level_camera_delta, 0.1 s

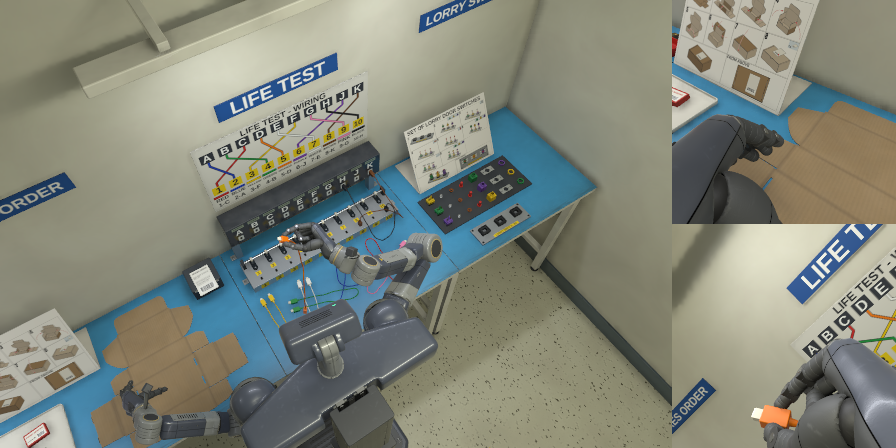R -194 1230 748, -99 -2 -12, -11 -22 97, 4, tips 15 33 124, 16 59 125, 6 45 62, -10 43 56, -22 42 51. L -696 1675 464, 10 77 63, 99 0 -15, 96, tips 15 12 123, 21 -106 124, 4 -106 125, -13 -107 122, -28 -104 102. Base. Camera 1855, -4 84 54, 100 5 0

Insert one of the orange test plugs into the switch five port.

R479536479505486474496t502515495i502485495m500500501r500500500l500500500 L500500500 B500500500
